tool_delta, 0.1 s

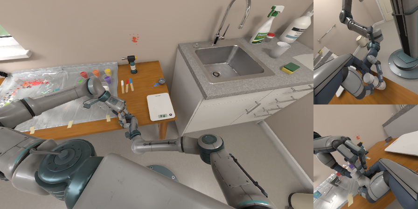R -216 642 329, -88 23 42, 43 1 90, 27, tips 16 25 122, 20 66 123, 4 68 122, -12 67 119, -28 63 108. L -215 596 330, 1 100 0, -94 1 33, 37, tips 15 -21 122, 24 -73 123, 6 -74 123, -9 -32 78, -18 -32 70. Camera 1456, 0 83 56, 100 0 0

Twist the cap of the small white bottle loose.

R495500501500500501485t502542478i500475492m501487495r501494498l500500500 L496500501500500500490t500495500i500506500m500505500r500500499l500500500
